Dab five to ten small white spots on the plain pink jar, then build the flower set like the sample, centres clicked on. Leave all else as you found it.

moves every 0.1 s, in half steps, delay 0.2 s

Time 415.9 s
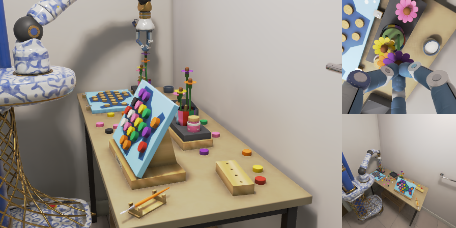C517 R471571761501600501598499521000t500492647i507503647m494503647e412491707

R498500500
R496476501498498502500t500506497m508496496
R486452502500490500500t500494500i503502499m497502499
R469440498500480500500t500471502i524514502m476514502
R457456498500472500500t500461500i537522500m467519500
R453478498500466500500t500462499i535521500m464521500
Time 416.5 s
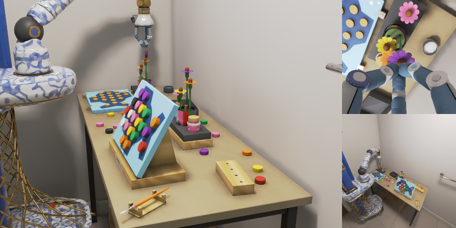C517 R469564761501600501597499526002t500490647i508504647m493504647e410488706

R449490499498464500500m476514498
R449494499498464502500
R449496499500464502500
R449496499500464502500
R447494499500466500500
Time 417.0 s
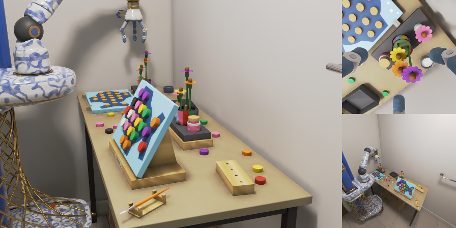C517 R454559761501600500581499558089t500447647i545526647m455526647e402477701

R452496501500468500500
R462498499498474502500
R474498500498480502500
R486498500
hold
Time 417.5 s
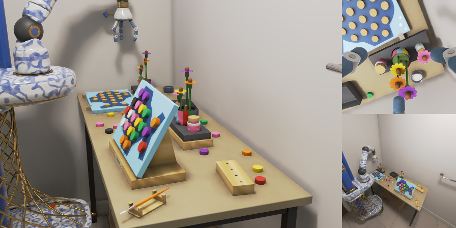C517 R443559761500600500564500577090t500447647i546526647m454526647e397473698

R500500500500500500500
hold
hold
hold
hold
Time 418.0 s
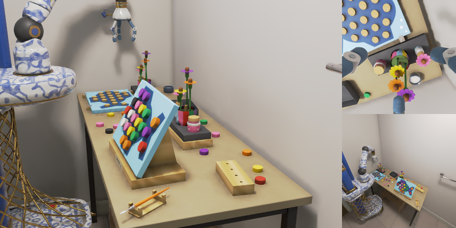C517 R442559761500600500561500579090t500447647i546526647m454526647e396472698

hold
hold
hold
hold
hold
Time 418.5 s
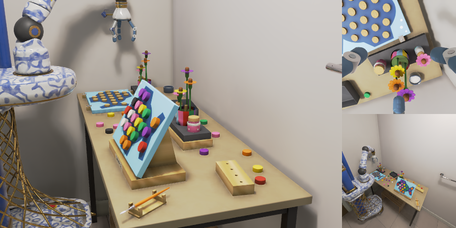C517 R442559761500600500562500579090t500447647i546526647m454526647e397472698

done
